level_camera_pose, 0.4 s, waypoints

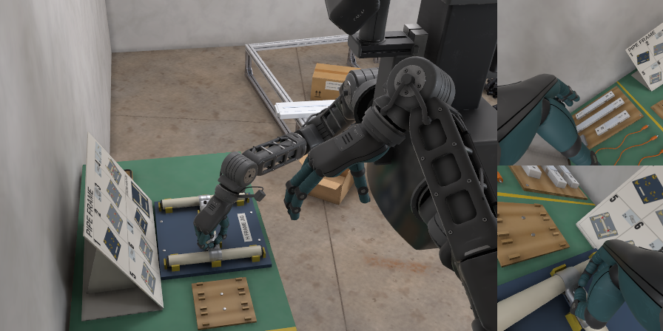R -70 1050 1114, 1 100 1, -75 1 -67, 0, tips 18 36 105, 19 55 108, 7 44 69, -10 41 61. L 137 552 695, 0 100 0, 99 0 17, 96, tips 15 12 123, 21 -106 124, 4 -106 125, -13 -107 122. Base. Camera 1848, 1 58 82, 100 -2 0
R483762529501600501425501433000t500500500i500500500m500500500r500500500 L534638424500600500599500517096t500500500i500500500m500500500r500500500 B500500500

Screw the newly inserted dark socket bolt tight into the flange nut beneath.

R483763529500600500402500520000t501508497i502491495m500501496r500502497
